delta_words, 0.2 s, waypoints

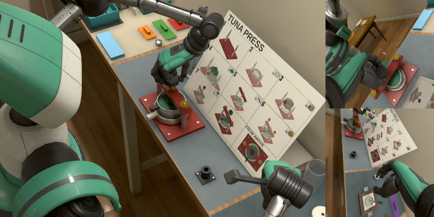R 226 872 532, 0 100 -1, 22 1 98, 34, tips 15 22 124, 23 71 126, 6 71 125, -10 40 66, -21 39 60. L 16 889 934, 1 100 0, 100 -1 0, 39, tips 15 -20 125, 25 -73 125, 7 -74 125, -10 -43 56, -22 -42 51. Base. Camera 1041, -1 74 68, 100 1 0

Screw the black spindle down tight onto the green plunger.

R up 1 tipaway 0 close 1t500499500m500500499r500501499l501500499 L up 1 near 2 tipaway 0 close 15t499485496i498507498m500509497r500501500l500500500 B500500500
